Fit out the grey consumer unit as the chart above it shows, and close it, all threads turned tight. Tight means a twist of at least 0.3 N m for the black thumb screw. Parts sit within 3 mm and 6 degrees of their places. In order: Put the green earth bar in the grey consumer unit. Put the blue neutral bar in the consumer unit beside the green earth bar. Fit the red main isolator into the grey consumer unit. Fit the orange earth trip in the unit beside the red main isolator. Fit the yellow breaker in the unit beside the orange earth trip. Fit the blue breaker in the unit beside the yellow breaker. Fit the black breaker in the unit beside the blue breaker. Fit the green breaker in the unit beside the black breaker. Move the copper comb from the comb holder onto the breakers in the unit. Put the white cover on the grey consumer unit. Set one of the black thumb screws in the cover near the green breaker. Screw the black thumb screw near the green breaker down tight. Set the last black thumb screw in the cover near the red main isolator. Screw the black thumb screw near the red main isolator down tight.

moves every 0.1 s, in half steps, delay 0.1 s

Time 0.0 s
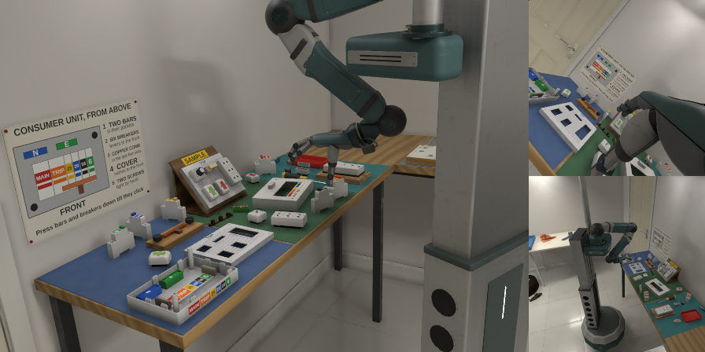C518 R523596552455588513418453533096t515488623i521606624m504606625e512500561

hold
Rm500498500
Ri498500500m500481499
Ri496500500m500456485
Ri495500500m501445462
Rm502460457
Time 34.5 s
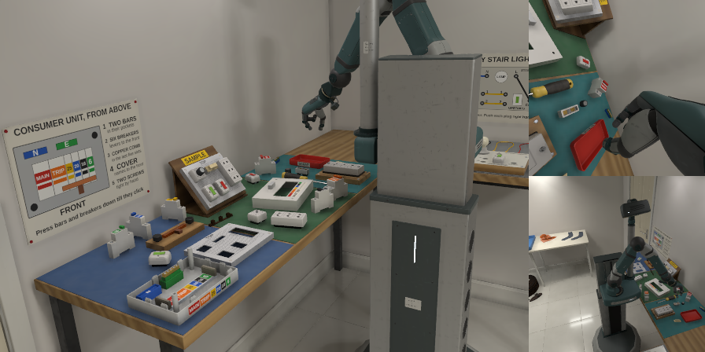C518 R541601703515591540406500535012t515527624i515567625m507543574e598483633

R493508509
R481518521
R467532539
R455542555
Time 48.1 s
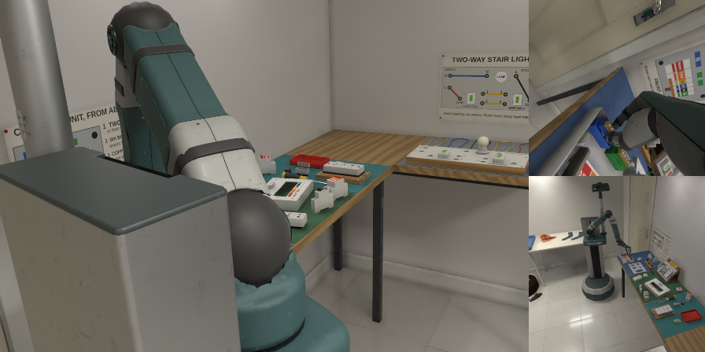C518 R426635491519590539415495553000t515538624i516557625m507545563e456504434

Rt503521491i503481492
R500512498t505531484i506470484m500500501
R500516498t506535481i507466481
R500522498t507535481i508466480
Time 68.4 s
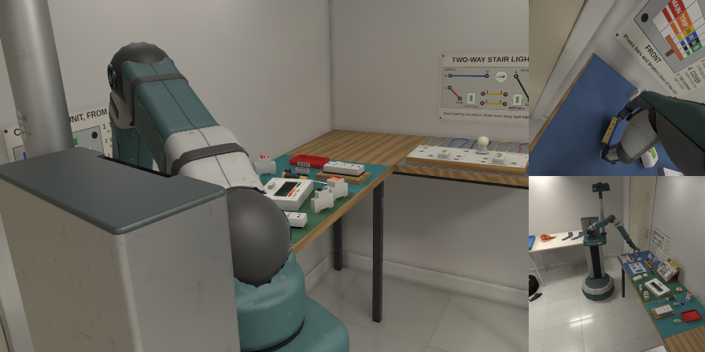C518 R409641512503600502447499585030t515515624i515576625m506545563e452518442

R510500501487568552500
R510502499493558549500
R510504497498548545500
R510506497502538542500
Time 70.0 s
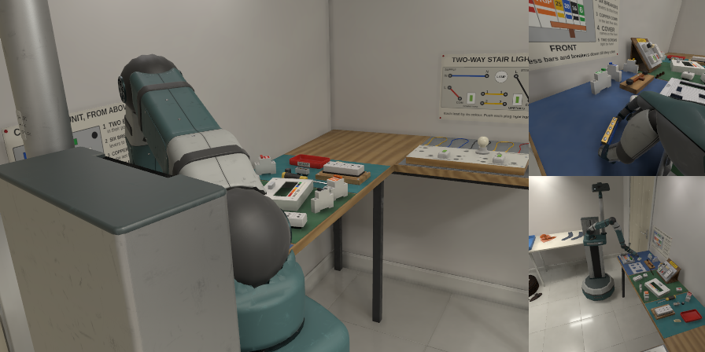C518 R410643512439578514522500598031t516515624i515576625m506545563e454523446

Rt499499500i500501500
Rt499497500i500503500
Rt500495500i501504500
Rt500490500i501511500m500499505
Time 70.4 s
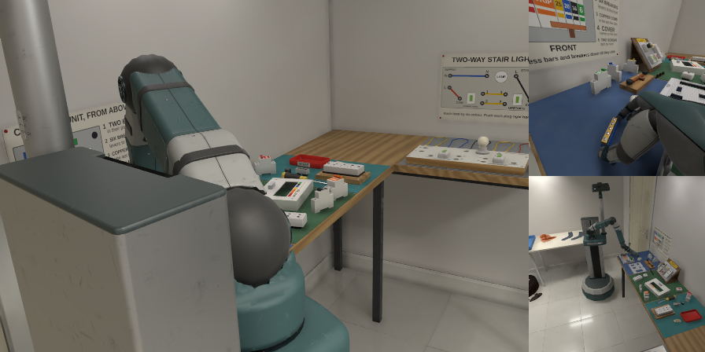C518 R410643512439578514522500598035t515512625i515579625m506545563e454523446

Rt500492500i500509500m500498507
Rt500497500i500505500m500498507
R502494500t500507500i499493500m500500507
R502472500t500512500i500488500
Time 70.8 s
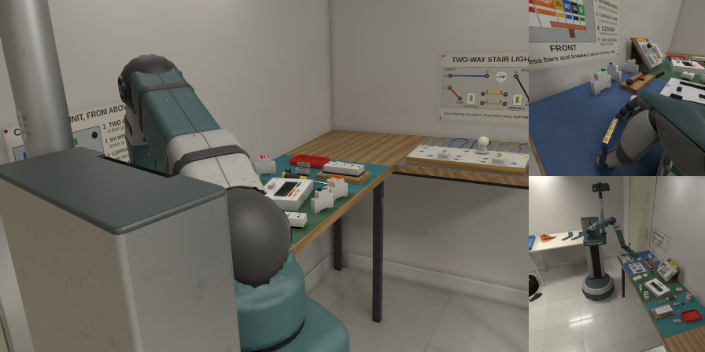C518 R410643512439578514522500598045t515505625i515588625m506543570e454523446

R498444498t500511500i500489500
R487414492501492494500t500510500i500488500
R469402482502482486500t500509500i500489500
R438422462504464471500t500509500i500494500
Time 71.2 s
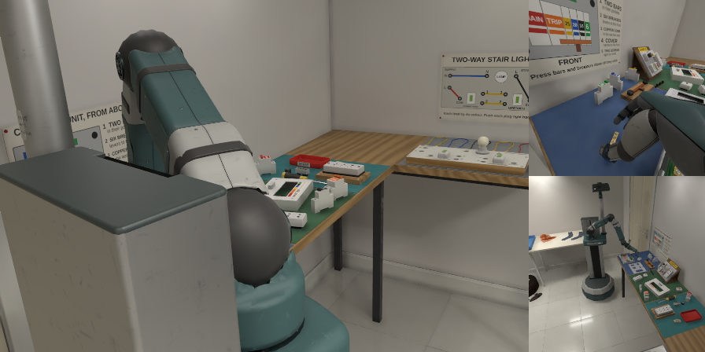C518 R408629511441580512518498598024t515519625i515572626m506543574e456514441

R409452442506444459500t500500499i500497499
R386476423511430450500t501506498i501491498m500500499
R380490410513420448500t500502499i500497499m499500500
R385496405515420449500t501509499i501493499m500500498
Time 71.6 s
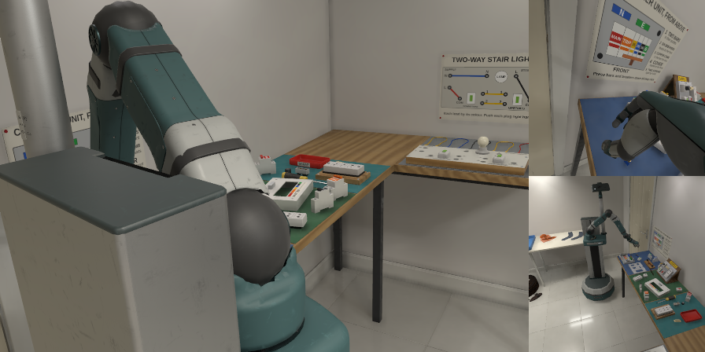C518 R387620494472596497466493594012t515526623i516563624m506543573e449503428

R398498408514424456500t501514497i501489497m500500497
R424500424512440468500t501516496i502486496m500500497
R448500445507460479500t500495502i499508502m500500502
R471500470503480490500t499490503m500500502
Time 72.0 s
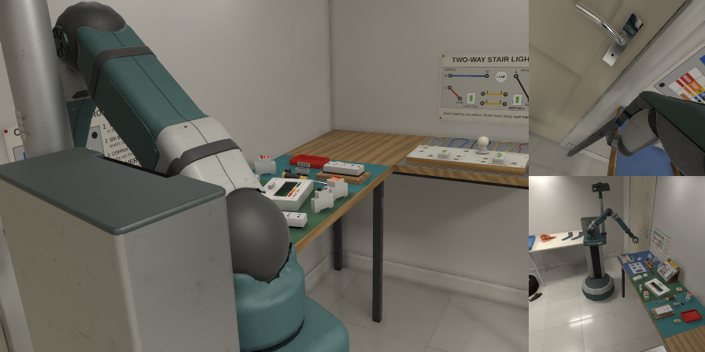C518 R372620479499600499427500569000t516538621i517554622m506543571e441504421

R490500487502494498500m500500502
Rm500500501
hold
Rm500500501
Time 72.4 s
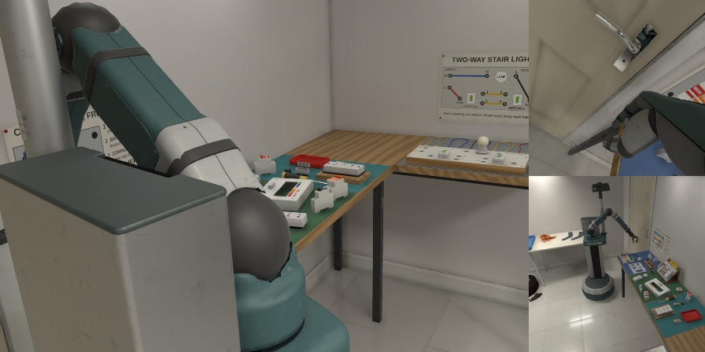C518 R371620477500600500425500566012t515528624i516566625m506543574e440504420

hold
B503500500
R500500500500500500500 B511500500
B523500500
B536500500
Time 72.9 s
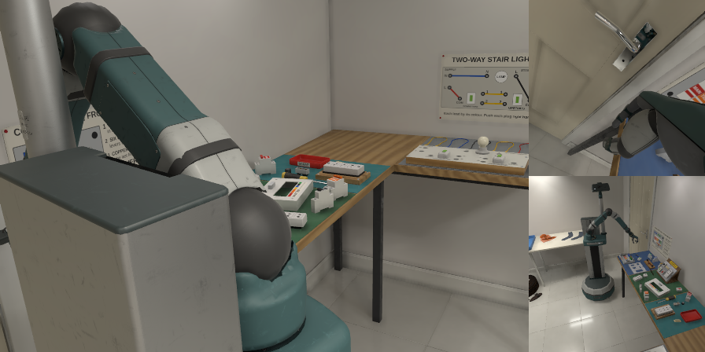C518 R372620479500600500425500566012t515528624i515566625m506543574e444504424

B546500500
B555500500
B560500500
B564500501
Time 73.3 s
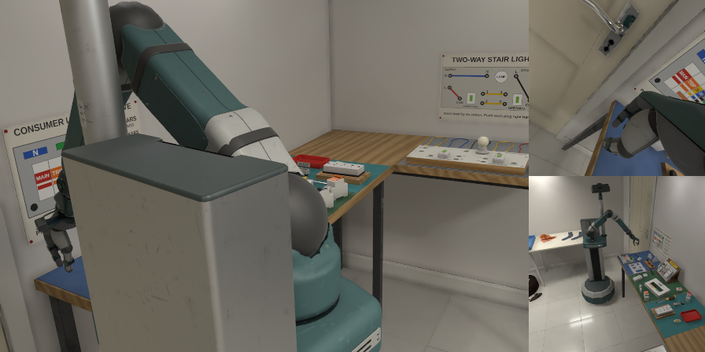C518 R387620494500600500425500566012t515528624i515566625m506543574e459504440

B565500501
B563500500
B558500500
B551500500
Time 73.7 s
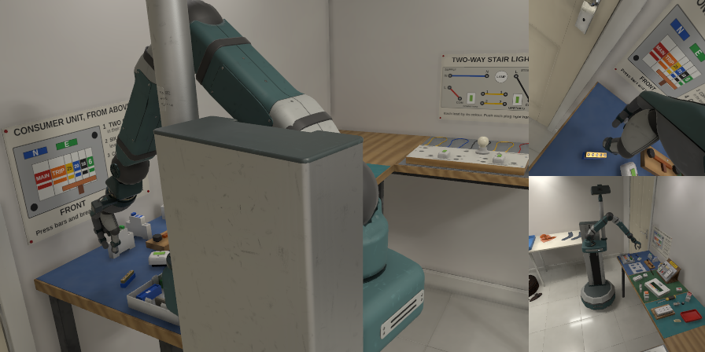C518 R404620512500600500425500566012t515528624i515566625m506543574e474504455

B543500500
B532500500
B520500500
B509500501
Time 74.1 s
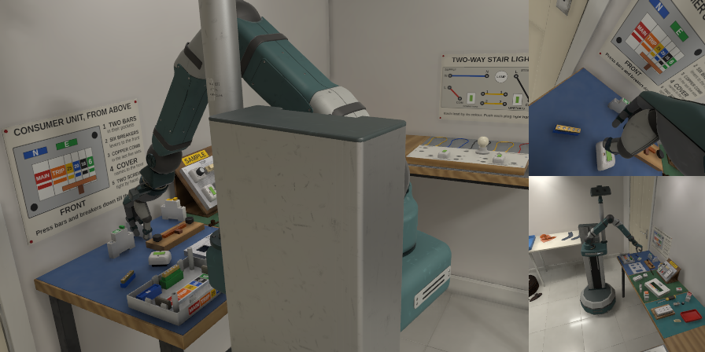C518 R419620527500600500425500566012t515528624i515566625m506543574e488504470

B508500508
B516500521
R502500502 B529501536
R502500502 B540502550
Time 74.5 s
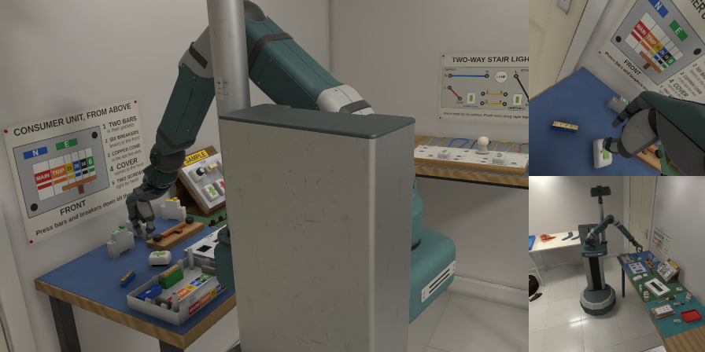C518 R418620526500600500423500563012t515528624i515566625m506543574e490504473

B548503560
R500500498 B554503566
B557504569
B558504572
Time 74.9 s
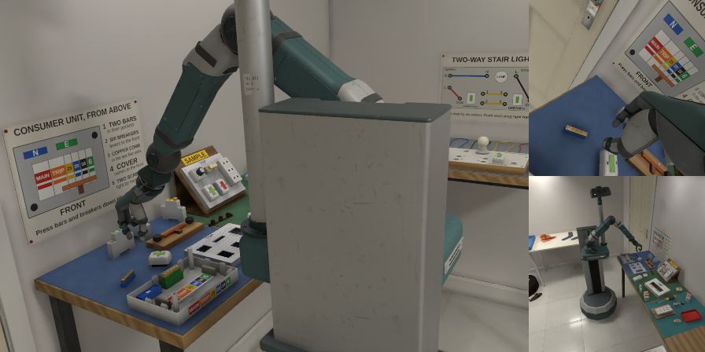C518 R413620520500600500412500548012t515528624i515566625m506543574e494504482

B556504568
R498500498 B550503561
B543502552
R500500498 B533502541
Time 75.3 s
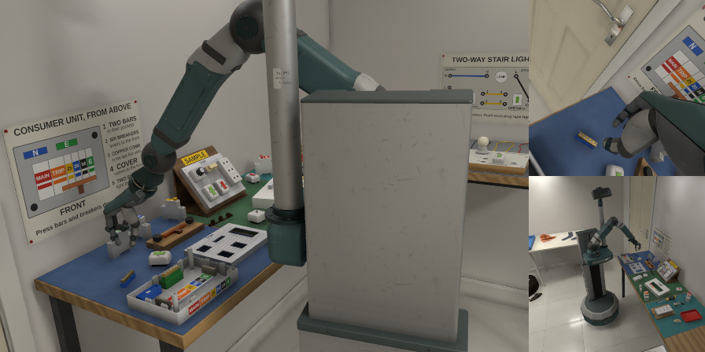C518 R409620513500600500404500529012t515528624i515566625m506543574e496504492

R500500500 B522501528
B510501512
R500498500
hold
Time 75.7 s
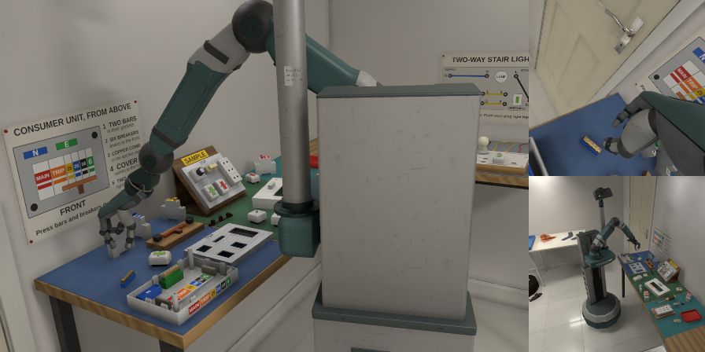C518 R408620511500600500403500522012t515528624i515566625m506543574e496504495

hold
hold
R502520502 B500500500
R504542501
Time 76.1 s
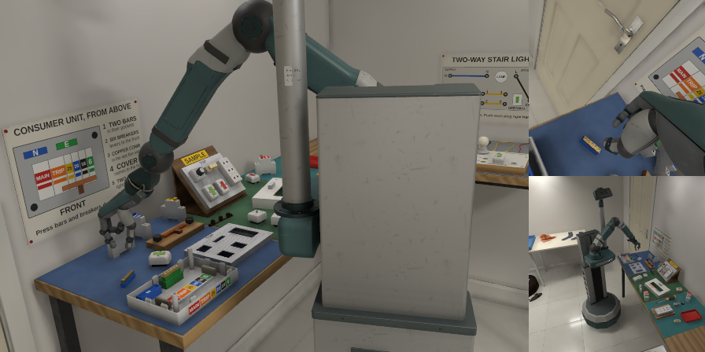C518 R408620511500600500403500523012t515528624i515566625m506543574e495505495

R504558501
R503564504502498500500
R502556502
R500538500
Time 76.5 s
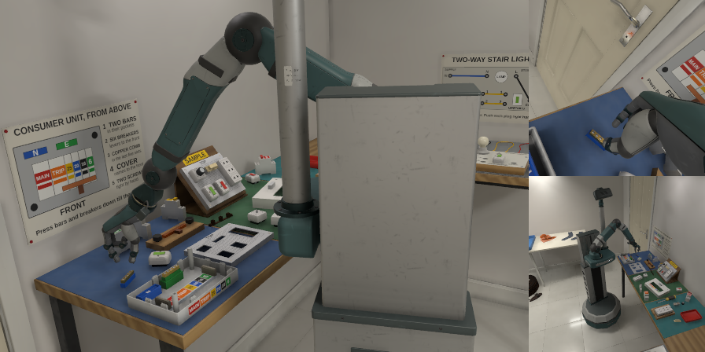C518 R408632512500600501402500522012t515528624i515566625m506543574e491510496

R500518500
R502506500
hold
hold
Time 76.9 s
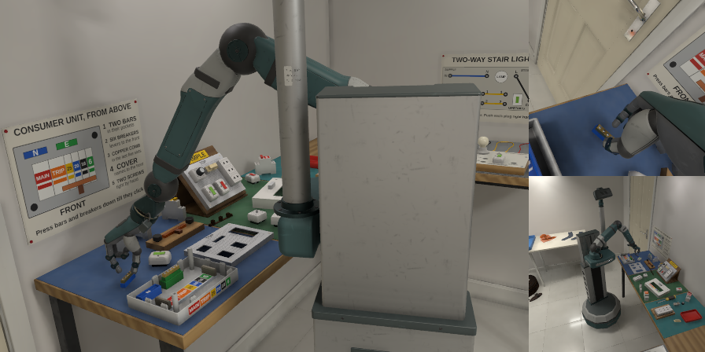C518 R408637512500600501402500522012t515528624i515566625m506543574e489514497

R500510500
R500518500
R500520500
R500518500t500504500i500495500
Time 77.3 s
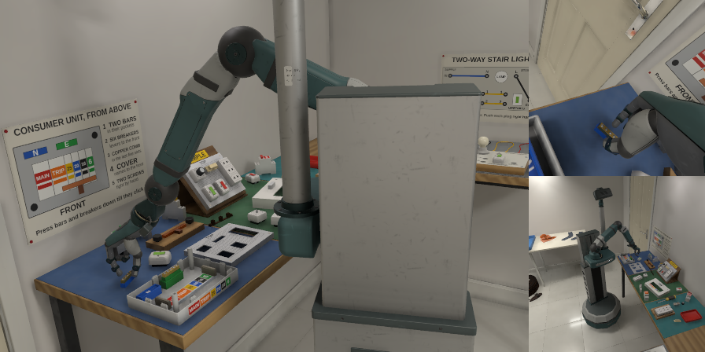C518 R408640512500600501402500522012t515528624i515566625m506543574e488516497

hold
R500502500t500504500i500495500
Rt500504500i500495500
Ri501495500
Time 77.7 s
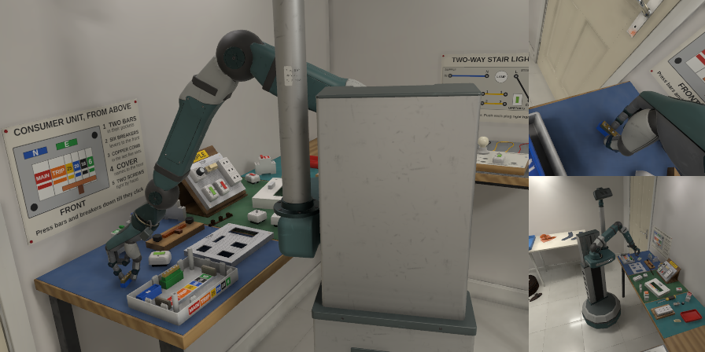C518 R408641512500600501402500522004t515532624i516560626m506543574e487517497

Rt500503500i501494500
Rt500504500i501494500
Rt500502500i500497499
Rt500508497i501491496m500500498
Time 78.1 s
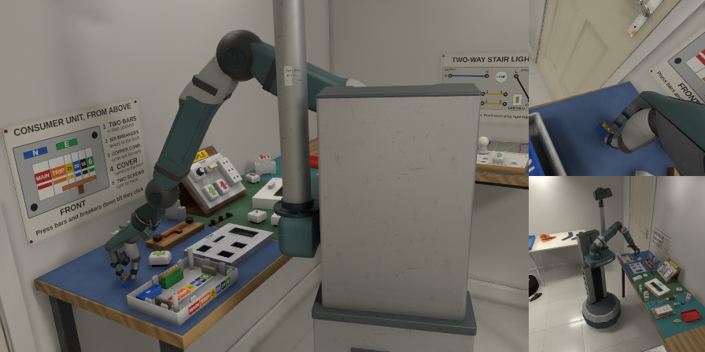C518 R408641512500600501402500522001t515534625i516557626m506543574e487517497

Rt501515494i502486493m500500497
Ri503486494m500500497
Ri502488495m500500497
Rt501513496m500500497
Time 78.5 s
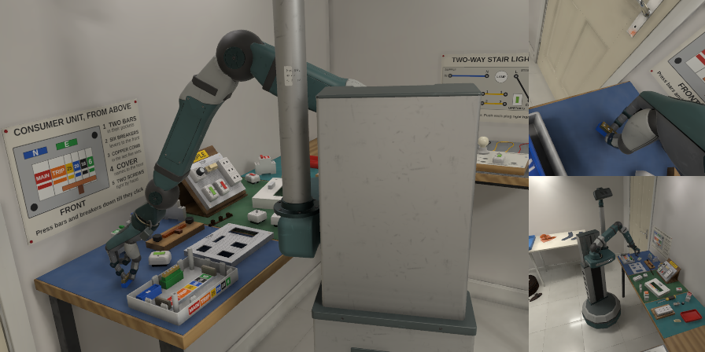C518 R408641512500600501402500522000t515536624i517555625m506543571e487517497

Ri502487495m500500497
Rt502514495m500500497
R500498500
R500480500t502515494i502485494m500500497
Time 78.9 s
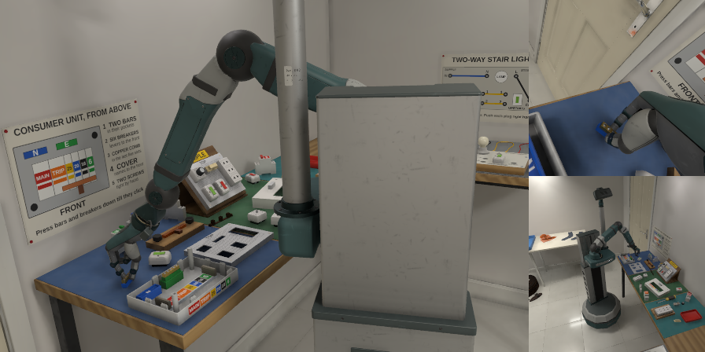C518 R408641512500600501402500522000t515536624i517555625m506544568e487517497

R502458502
R505434509500502500500t502515495m500500497
R513422520500506500500
R527434545500510500500
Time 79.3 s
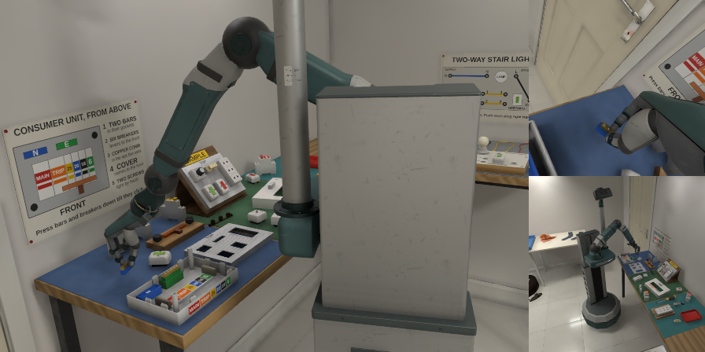C518 R409631513500600501403500523000t515536623i516555625m506544564e491511497

R544454570500514500500m500501499
R562476592500520502500
R573492603500524502500
R584500605500524500500
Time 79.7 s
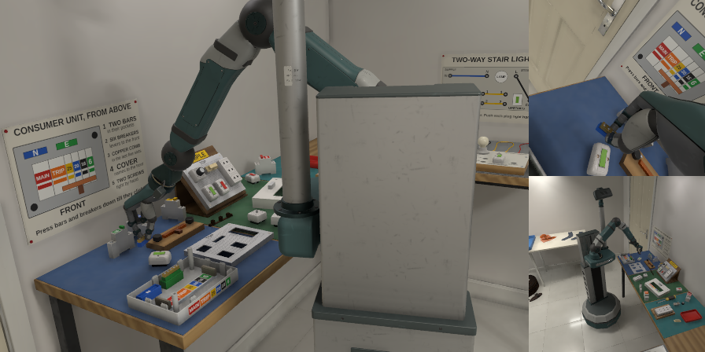C518 R419622529499600501406499535000t515536624i516555625m507545563e499502501

R587500603502524500500
R586500591502522502500
R578500576502520502500
R561500556502516500500
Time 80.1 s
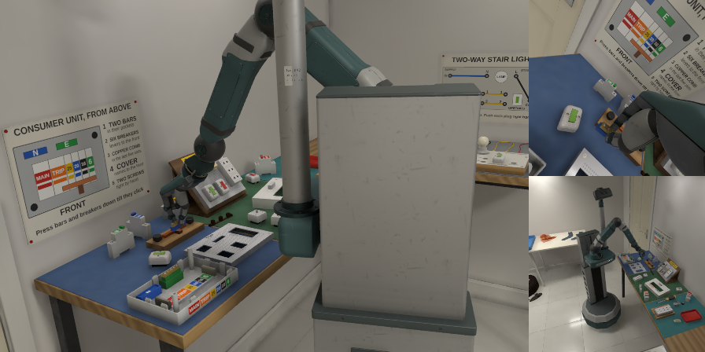C518 R439622551498600502415497552000t515536624i516555625m507545563e509498512

R542500538500510500500
R521500521
hold
R503500504500500500500
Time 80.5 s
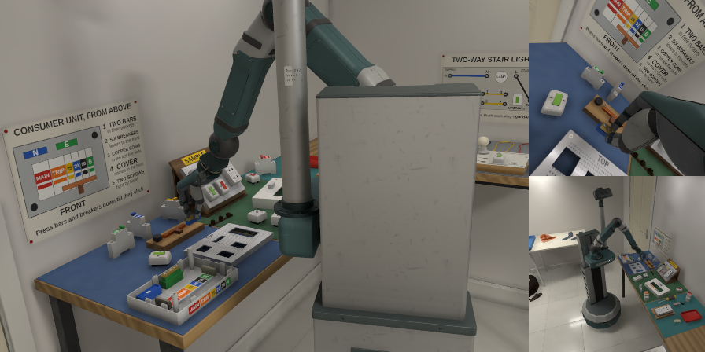C518 R444623556498600502417497556000t515536624i516555625m507545563e511497514

hold
hold
hold
B497500500
B489500500
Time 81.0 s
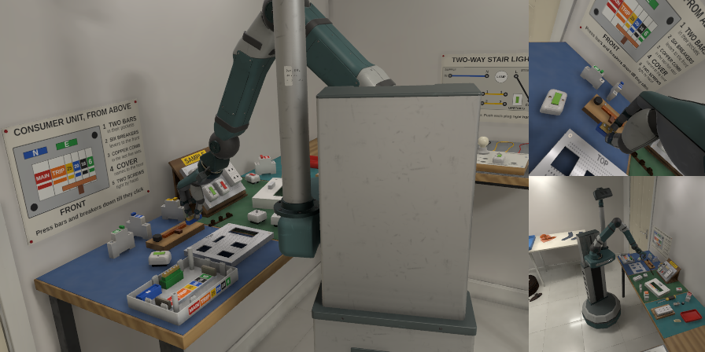C518 R444623557498600502417497556000t515536624i516555625m507545563e511497514

R500498498 B477500500
B466500500
B456500501
B447500501
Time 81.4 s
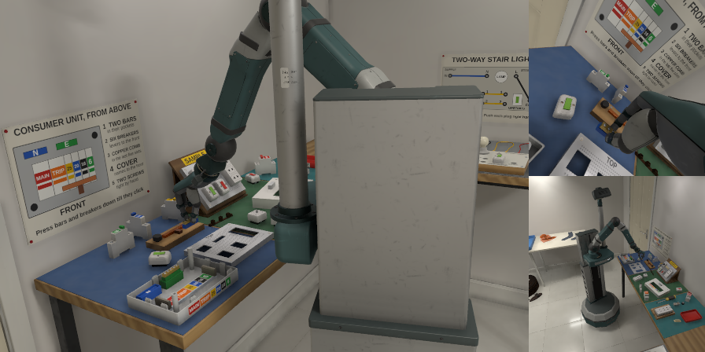C518 R442623548498600502418497557000t515536624i516555625m507545563e509497506

B440500501
B437500500
B435500500
B436500500
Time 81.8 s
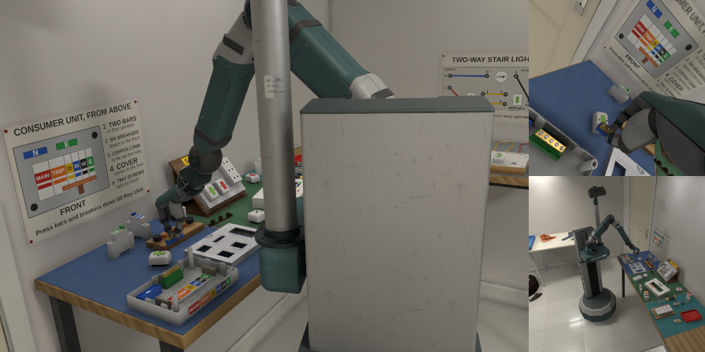C518 R434622521498600503417497556000t515536624i516555625m507545563e500497475

B439500500
B445500500
B452500500
B461500500
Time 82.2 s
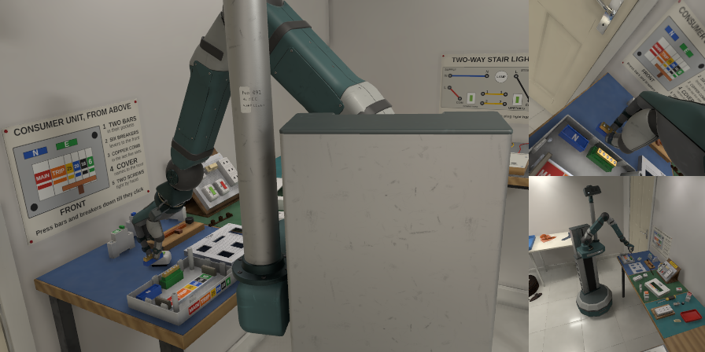C518 R427622496498600503417497556000t515536624i516555625m507545563e493497451

B472500500
B484500500
hold
hold
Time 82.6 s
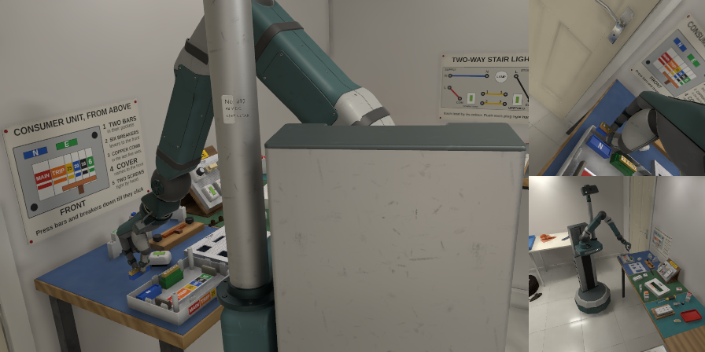C518 R424622486498600503417497556000t515536624i516555625m507545563e491497443

hold
hold
hold
hold
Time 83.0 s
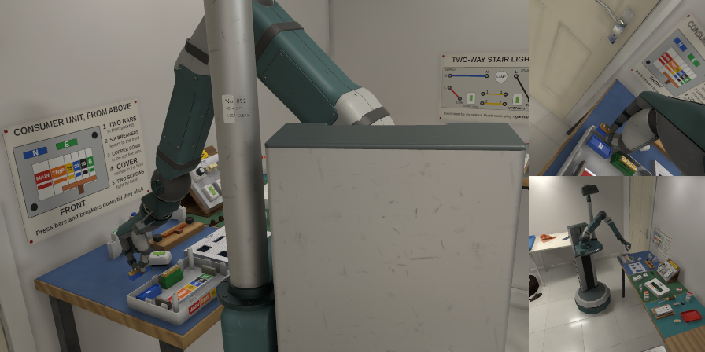C518 R424623486498600502417497556000t515536624i516555625m507545563e491497443

R494500485498498502500
R483498466
R471496441497494505500
R464496418495492507500
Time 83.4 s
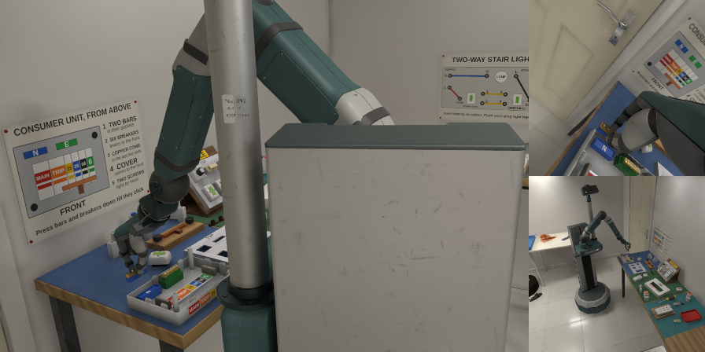C518 R423622483497600502417497556000t515536624i516555625m507545563e491497442

R459498397493492509500
R457496381491490509500
R462496374489488510500
R468496375489488510500
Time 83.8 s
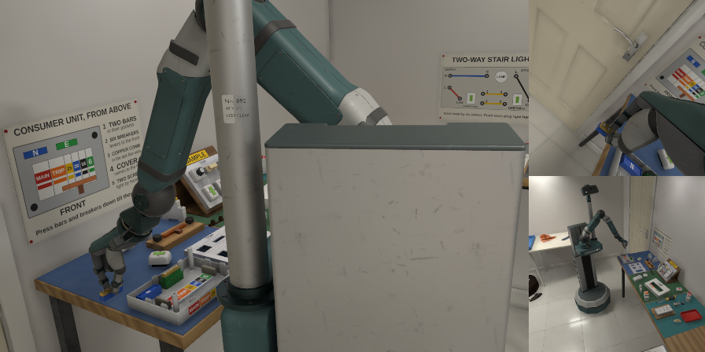C518 R413622459491599495413494549000t515536624i516555625m507545563e487496431

R475496384489490508500t503516494i502486494
R481496398491492507500
R491498423493494505500
R495498448494496503500
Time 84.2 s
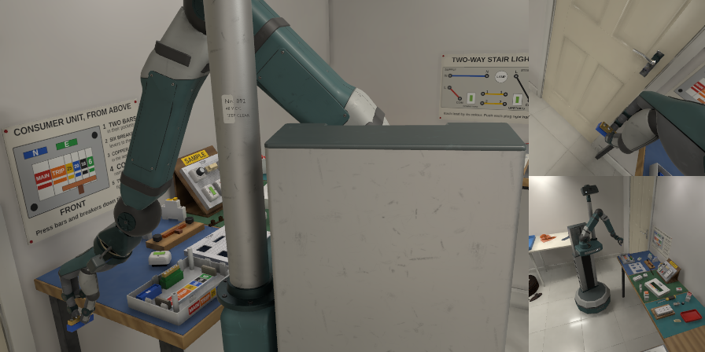C518 R409621436486598488410492543000t516536624i516555625m507545563e485495422

R498500472
R498500488
hold
hold
